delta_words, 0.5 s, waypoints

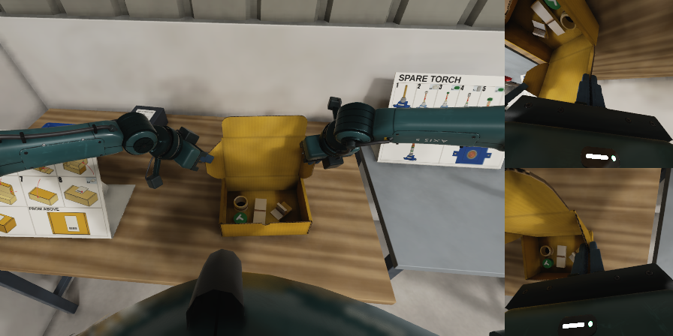R 156 447 434, -9 88 46, 98 0 20, 6. L -116 450 443, 46 76 46, -72 1 70, 2. Base. Head -6 48. Camera 644, 0 74 67, 100 0 0

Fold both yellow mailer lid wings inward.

R right 31 up 13 away 9 ccw 33 open 12 L left 1 down 1 tipaway 0 close 2 B500500500
